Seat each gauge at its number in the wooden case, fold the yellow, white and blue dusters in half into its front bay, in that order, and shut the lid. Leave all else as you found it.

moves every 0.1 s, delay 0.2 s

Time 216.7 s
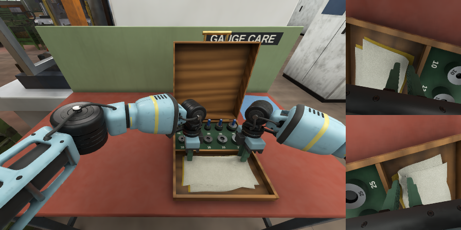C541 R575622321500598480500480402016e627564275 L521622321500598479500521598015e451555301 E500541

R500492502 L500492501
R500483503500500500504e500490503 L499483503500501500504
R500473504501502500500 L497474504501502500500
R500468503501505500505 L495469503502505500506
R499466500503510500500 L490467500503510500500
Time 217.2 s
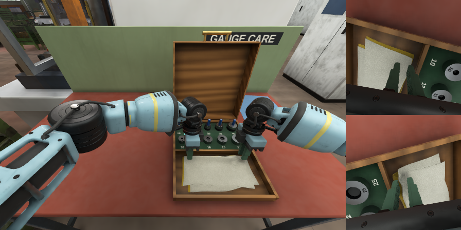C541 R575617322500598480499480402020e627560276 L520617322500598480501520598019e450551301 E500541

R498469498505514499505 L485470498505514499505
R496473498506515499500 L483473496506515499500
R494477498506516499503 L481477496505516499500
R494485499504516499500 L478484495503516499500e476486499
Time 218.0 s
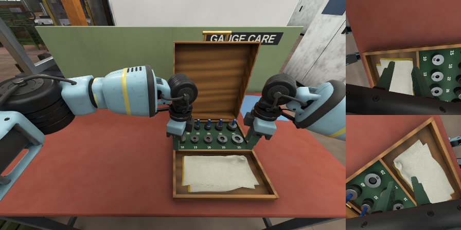C541 R572597322497600492459491409033e629554274 L505597319497600492541509591036e431538301 E500541

R494496501501517499500 L474496495501517499505
R494496502501516498500 L474496495501517499500
R494497502501516498505 L474497495501516499503
R494497502501517499500 L474497495501516499500
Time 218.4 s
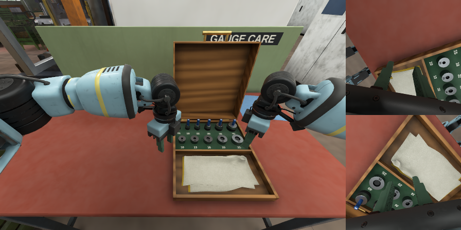C541 R569595322497600494437493423038e628553276 L494596317497600494563506577041e419538299 E500541

R493497501501517499503e497495504 L475496494501517499500
R493497501501517499500 L475496494501517499500
R494496502502516499500 L474497495501516499505
R494496502502516499500 L474497495501516499500
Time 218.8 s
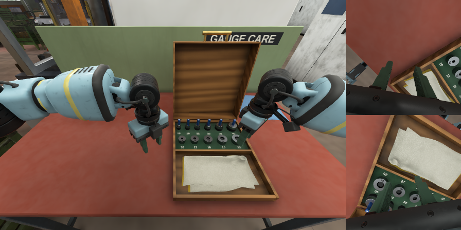C541 R566594323498600496419496441046e627552277 L483594315498600497581504559044e408538295 E500541

R494497502501517499505 L474497495501517499500
R494497502501516499500 L476497495501516499500e476498486
R495497501501514499500 L478497496501514499503e480497487
R496498501501510499500 L484497497500510499500
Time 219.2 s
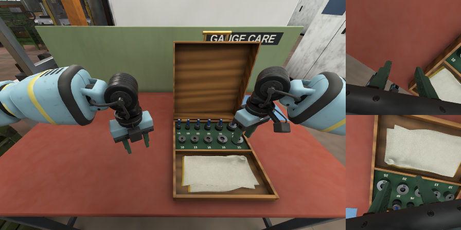C541 R564592324499600499407499463051e625551279 L471593312499600499593501537049e397538289 E500541

R498499501500507499500 L490499497500507499500
L495499499
R500500500500501500500
hold
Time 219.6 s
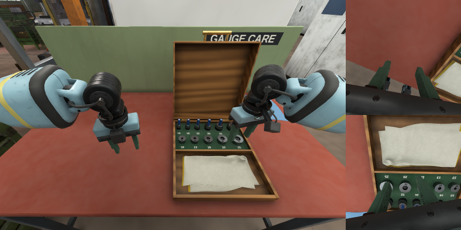C541 R562591324500600500403500477051e624551280 L465592311500600500597500523052e391538285 E500541

hold
hold
B502497499
B504492497
B506488495
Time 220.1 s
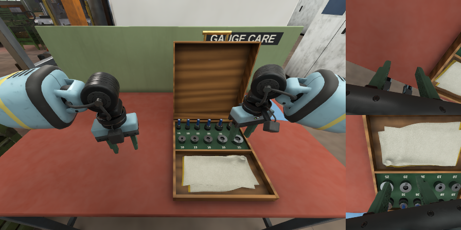C541 R562591324500600500403500477051e625551280 L465592311500600500597500523052e392538286 E500541

B508484493
B510480492
B512477491
B514475489
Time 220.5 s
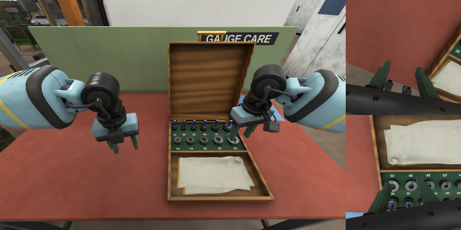C541 R562591324500600500403500477051e626551280 L465592311500600500597500523052e393538287 E500541

B515472488
B516469487
B517466486
B518465485
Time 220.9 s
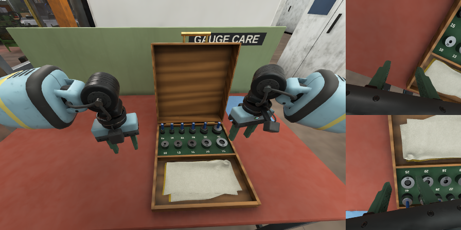C541 R562591324500600500403500477051e624551280 L465592311500600500597500523052e392538285 E500541

B519464485
B519463485
B519462485
B519461484
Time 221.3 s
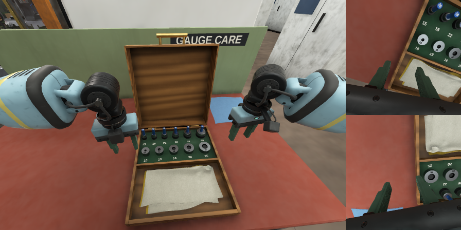C541 R562591324500600500403500477051e627551280 L465592311500600500597500523052e394538287 E500541

B519462484
B519463485
B519464485
B518466486
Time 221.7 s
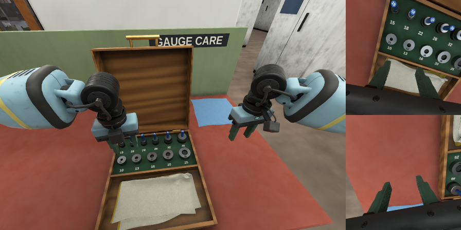C541 R562592324500600500403500477051e626551280 L465592311500600500597500523052e394538287 E500541

B516468487
B515470488
B514473488
B513476489
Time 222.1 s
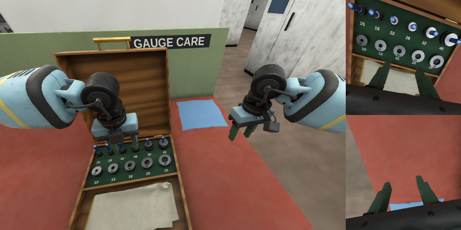C541 R562592324500600500403500477051e626551280 L465592311500600500597500523052e393538287 E500541

B511479491
B509482493
B507486495
B505490496
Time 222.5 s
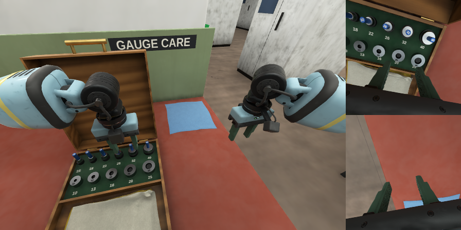C541 R562592324500600500403500477051e625551280 L465592311500600500597500523052e392538286 E500541

B503494497
hold
hold
R498500500
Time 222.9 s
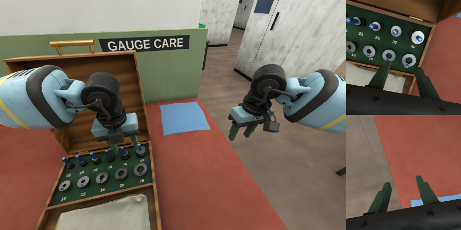C541 R562592324500600500403500477051e624551280 L465592311500600500597500523052e391538285 E500541

R493502505501500500500
R487506511
R479509517502501501500
R472511522503502501500
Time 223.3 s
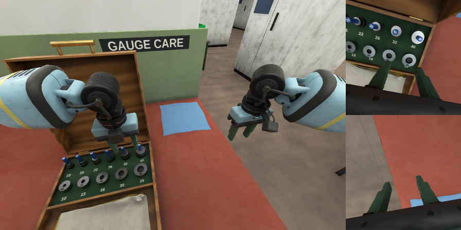C541 R560592326500600501403500477051e621552282 L465592311500600500597500523052e391538286 E500541

R469512524504502500500
R470512525504501500500
R470512525504501501500
R470512524504501501500
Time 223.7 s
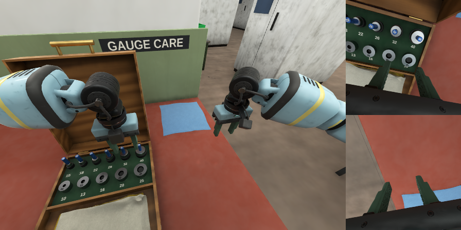C541 R548597335500600505402501479051e610554290 L465592311500600500597500523052e392538285 E500541

R470512524504501501500
R470512524504502501500
R472514525504502501500
R474516526504501501500
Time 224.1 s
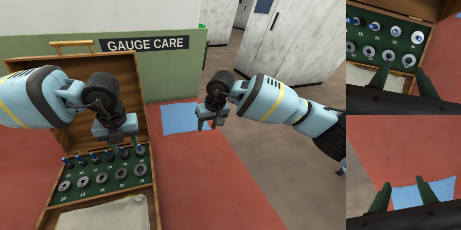C541 R537602344499600509402500481051e600556295 L465592311500600500597500523052e391538285 E500541

R478520526503500500500
R481522526503500500500
R484523525
R487521523502500501500
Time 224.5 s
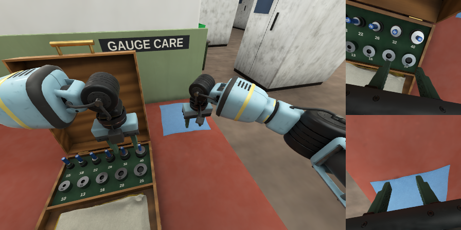C541 R524610357498599514402500483051e583560300 L465592311500600500597500523052e391538285 E500541

R491516517
R495511511
R498505505501500500500
R499502502
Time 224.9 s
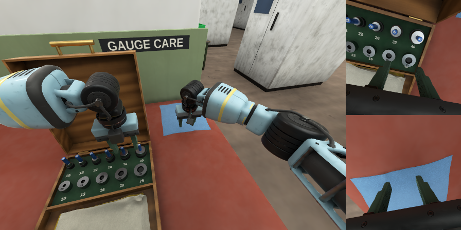C541 R519618366497599516401500483051e574562301 L465592311500600500597500523052e392538285 E500541

hold
hold
hold
R501504501
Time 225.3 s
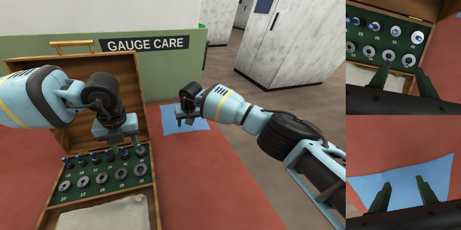C541 R518619367497598517402500483051e573562301 L465592311500600500597500523052e391538285 E500541

R503509502
R503511503
R503511503
R503511503
R502510502
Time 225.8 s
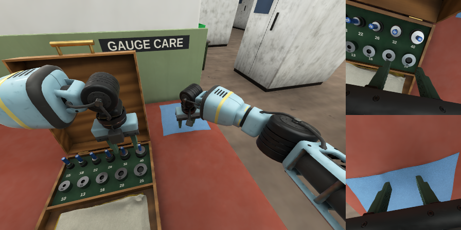C541 R519623368497598517401500483051e572564301 L465592311500600500597500523052e391538285 E500541

R501506501
hold
hold
hold
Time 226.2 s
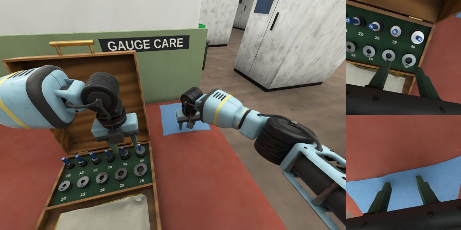C541 R520626368497598517401500483051e572565301 L465592311500600500597500523052e391538285 E500541

R500503501
R500506501
R500507500
R500506500
R500506500
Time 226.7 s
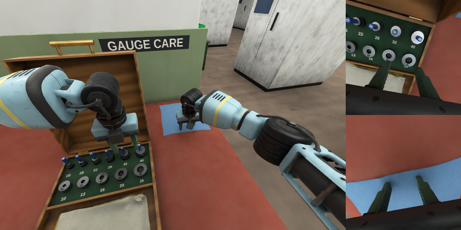C541 R520628369497598517401500483051e571566300 L465592311500600500597500523052e391538285 E500541

hold
hold
R500505500
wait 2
R500505500500500499496
R500504500
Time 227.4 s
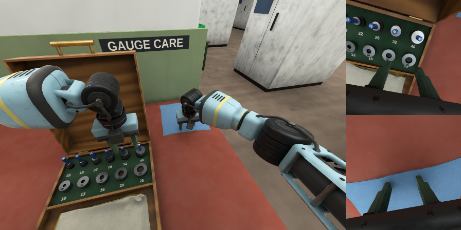C541 R520628369497598517401500483051e571566301 L465592311500600500597500523052e391538286 E500541

R502504500500500500497
hold
R502504500500500499497
hold
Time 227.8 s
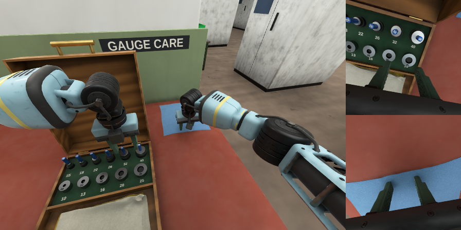C541 R520628369496598517402499482045e571566301 L465592311500600500597500523052e392538286 E500541

hold
R502505500500500500497
R502505500500500500494
hold
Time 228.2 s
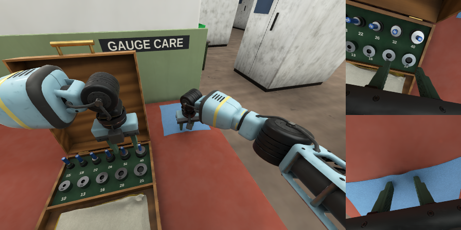C541 R519628369497598518402500482040e571566301 L465592311500600500597500523052e392538286 E500541

hold
R502504500
R502504500499500499495
hold
R501505500500501499497
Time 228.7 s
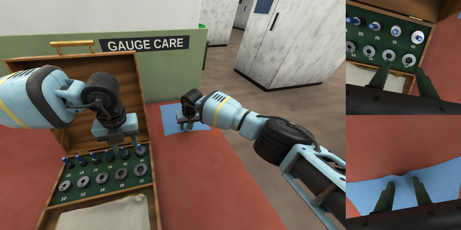C541 R520628369496598518402499482032e571566301 L465592311500600500597500523052e392538286 E500541

hold
R501504500500500500496
hold
R502505500
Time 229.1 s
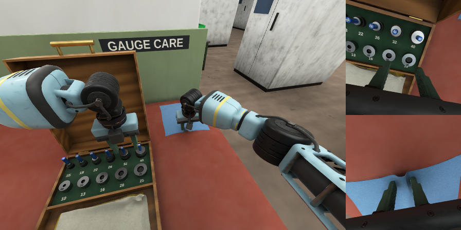C541 R520628369497598518401500483026e571566301 L465592311500600500597500523052e391538286 E500541

hold
R502505500500500499495
hold
R502504500499500499497
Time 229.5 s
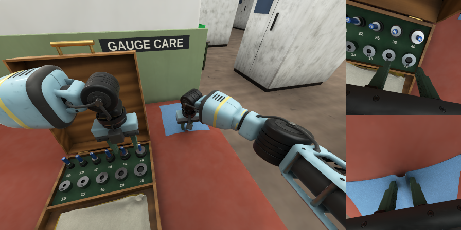C541 R520628369496598518402500483022e571566301 L465592311500600500597500523052e391538286 E500541

hold
R502505500500500499496
hold
hold
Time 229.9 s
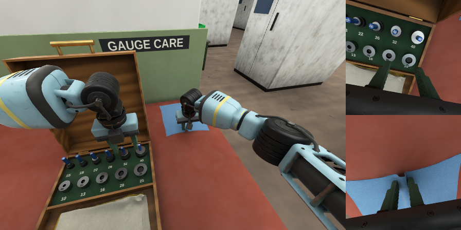C541 R520628369497598517402500482016e571566301 L465592311500600500597500523052e392538286 E500541

hold
R502505500499500500494
hold
hold
R502504500500501499500
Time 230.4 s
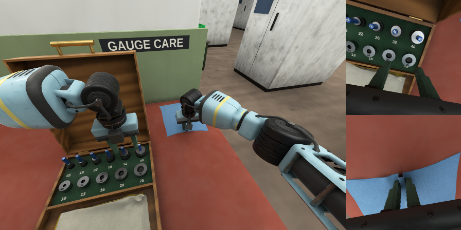C541 R520628369496598517402499482012e571566301 L465592311500600500597500523052e392538286 E500541

R502504500500501499496
R502505500
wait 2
R502505500500500500495
hold
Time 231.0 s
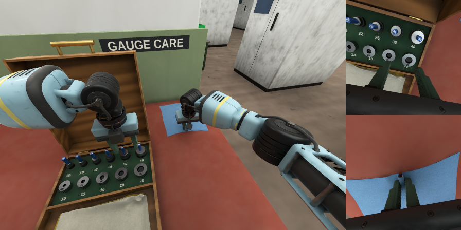C541 R519628369497598517401500483011e571566301 L465591311500600500597500523052e392538286 E500541

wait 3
R503504500
hold
hold
R502504500
R502503500
R502502500
R502501500
R502500500
R502499499
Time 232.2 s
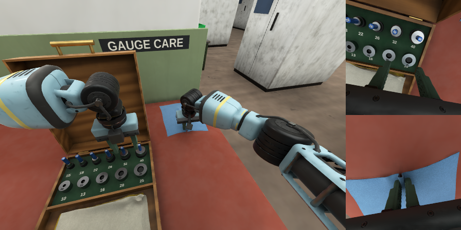C541 R520628369496598518402499483010e571566300 L465592311500600500597500523052e392538285 E500541

R502498495500500499500 L502500501
R502497490499500499500 L504501503
R503498483 L505501504
R504500476498500499500 L505501504
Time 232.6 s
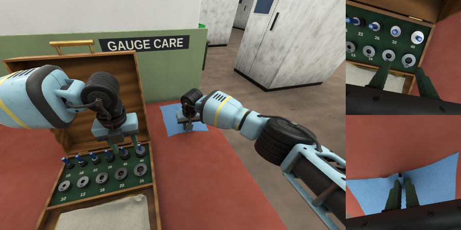C541 R520627367498598517401501483010e574566300 L465591311500600500597500523052e392538286 E500541

R504501473 L505501503500501501500
R503500473498501500500 L505501502
R504500473498501500500 L504501503
R504499473498500500500 L504501503
